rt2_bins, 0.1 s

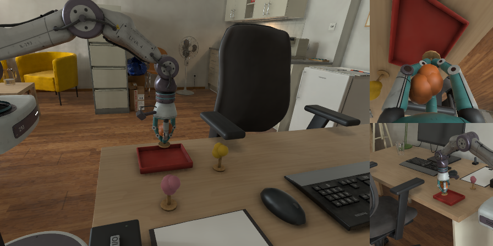R 528 -11 63, -1 0 -100, 9 100 0, 1, tips 0 -8 123, 6 3 123, -6 4 123. Camera 397 -637 379, 28 88 -38, 96 -28 5

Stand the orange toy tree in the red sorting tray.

0 134 128 128 128 128 123 255 128 128 128 128 128 128 128 128 128
